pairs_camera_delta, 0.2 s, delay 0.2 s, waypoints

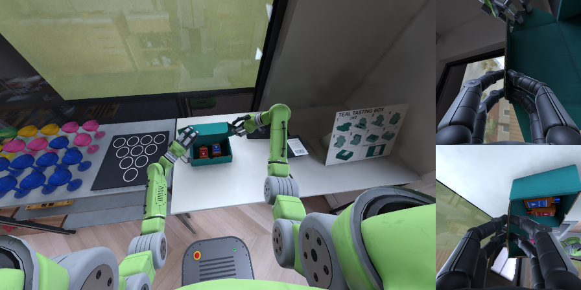R 88 -88 786, -65 16 74, -28 86 -43, 0, tips 19 -5 146, 18 8 146, -18 7 146, -18 -6 145. L -118 -66 726, 62 -75 24, -4 27 96, 0, tips 19 2 145, 18 -10 147, -18 -6 146, -18 6 146. Base. Head -7 52. Camera 1482, 0 -62 -79

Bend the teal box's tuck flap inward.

R: position x=+0 y=-1 z=+0 rotation rx=-0.5 ry=+0.5 rz=+0.5 grip=+1 thumb thumb_x=+0 thumb_y=+21 thumb_z=-13 index index_x=+0 index_y=-29 index_z=-18 middle middle_x=+0 middle_y=-30 middle_z=-19 ring ring_x=+0 ring_y=+28 ring_z=-18 | L: position x=-2 y=+3 z=+18 rotation rx=+20.1 ry=-2.5 rz=+1.2 thumb thumb_x=+0 thumb_y=-19 thumb_z=-11 index index_x=+0 index_y=+34 index_z=-20 middle middle_x=+0 middle_y=+31 middle_z=-20 ring ring_x=+0 ring_y=-29 ring_z=-19 | base forward=+0 left=+0 turn_left=+0.0 | head pan=+0.1 tilt=+0.0
